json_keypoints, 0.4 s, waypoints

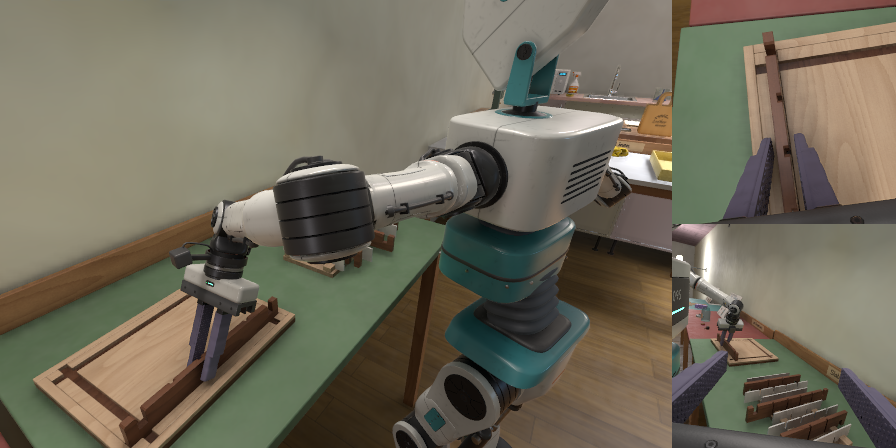R 325 -237 325, 23 97 -7, 97 -23 3, 128. L 213 628 45, -17 41 -90, 93 37 0, 25. Base. Camera -266 721 538, 70 -56 -44, -61 -79 2
{"right": {"points": [297.0, -352.9, 333.1, 252.8, -219.5, 322.4, 396.8, -253.6, 327.0]}, "left": {"points": [233.1, 578.8, 152.9, 233.7, 636.0, 45.0, 192.4, 619.3, 45.1]}, "base": [0.0, 0.0, 0.000]}

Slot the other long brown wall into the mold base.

{"right": {"points": [296.9, -353.1, 333.2, 252.8, -219.7, 322.5, 396.7, -253.7, 327.2]}, "left": {"points": [233.1, 578.5, 157.4, 233.7, 635.8, 49.6, 192.4, 619.0, 49.7]}}
